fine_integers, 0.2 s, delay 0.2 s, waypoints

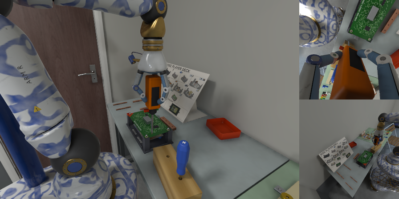R 309 9 253, 0 0 -100, 95 -31 0, 39, tips 0 -24 145, 25 14 146, -26 15 146. Base. Camera 38 -328 437, 56 73 -40, 79 -61 0
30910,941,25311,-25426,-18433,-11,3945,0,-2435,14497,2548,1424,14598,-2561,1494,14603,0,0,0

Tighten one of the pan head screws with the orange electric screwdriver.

31083,5099,23511,-25269,-18588,-98,2477,0,346,12926,-1256,-567,12048,1319,-462,12001,-19,-69,-1
